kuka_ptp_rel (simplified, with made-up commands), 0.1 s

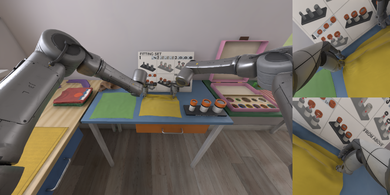R joints 95 49 -107 71 -100 42 -122, 780 -199 777, 1 0 -100, 100 -7 1, 25, tips 15 30 134, 26 71 135, 7 72 135, -11 44 72. L joints 106 28 -124 87 64 -37 99, 774 11 777, 0 -1 -100, -100 7 0, 0, tips 19 -52 131, 29 -60 136, 5 -54 133, -11 -47 60. Torso joints 545. Base. Head 0 38. Camera 142 -1 1256, 79 0 -62, 0 -100 0

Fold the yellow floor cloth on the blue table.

R: GRIP(8.9)
R: SET_thumb({thumb_x 0.0, thumb_y 5.3, thumb_z -0.9})
R: SET_index({index_x 0.0, index_y -2.2, index_z 0.0})
R: SET_middle({middle_x 0.0, middle_y -2.2, middle_z -1.0})
R: SET_ring({ring_x 0.0, ring_y 0.0, ring_z -1.0})
